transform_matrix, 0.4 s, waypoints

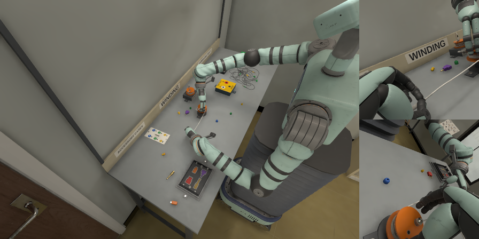R 497 5 65, 0 0 -100, -53 85 0, 59, tips 13 3 105, 18 75 106, 3 76 106. L 461 189 37, 18 -53 -83, -95 13 -29, 0, tips 15 -32 90, 16 -44 91, 6 -37 57. Base. Camera 164 737 906, 36 -52 -77, -85 -53 -3
right matrix: -0.849 -0.529 -0.002 0.497 -0.529 0.849 0.001 0.005 0.002 0.002 -1.000 0.065; gripper: 0.059; thumb: 0.013 0.003 0.105; index: 0.018 0.075 0.106; middle: 0.003 0.076 0.106
left matrix: -0.265 -0.947 0.181 0.461 -0.838 0.133 -0.529 0.189 0.477 -0.291 -0.829 0.037; gripper: 0.000; thumb: 0.015 -0.032 0.090; index: 0.016 -0.044 0.091; middle: 0.006 -0.037 0.057
base: 0.000 0.000 0.000

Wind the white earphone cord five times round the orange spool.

right matrix: -0.998 -0.056 0.003 0.497 -0.056 0.998 -0.005 0.004 -0.002 -0.005 -1.000 0.083; gripper: 0.060; middle: 0.003 0.075 0.106
left thumb: 0.015 -0.033 0.089; index: 0.017 -0.041 0.089; middle: 0.005 -0.037 0.056
